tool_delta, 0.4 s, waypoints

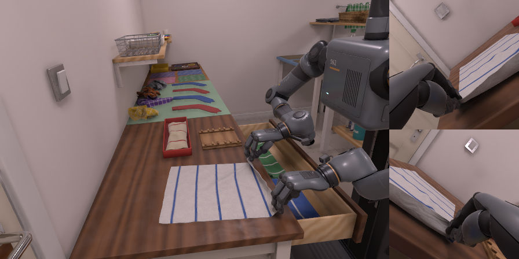R 174 494 816, -50 87 -4, -86 -50 -7, 0, tips 13 43 123, 23 45 123, 6 52 127, -13 47 121. L 194 492 559, -50 87 -4, 86 50 7, 0, tips 16 -43 123, 24 -51 125, 6 -49 124, -13 -48 121. Base. Camera 1325, -3 41 91, 100 8 0

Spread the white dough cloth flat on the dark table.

R499500501t508528486i499487494m500486493r500500500 L500500500500500500500t505472486i498519491m500508495r500500500 B500500500
